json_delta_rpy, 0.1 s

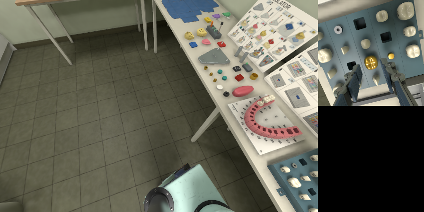R 479 -133 102, 0 0 -100, 97 -24 0, 41. Base. Camera -48 192 614, 24 43 -87, 87 -49 0

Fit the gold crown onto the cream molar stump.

{}
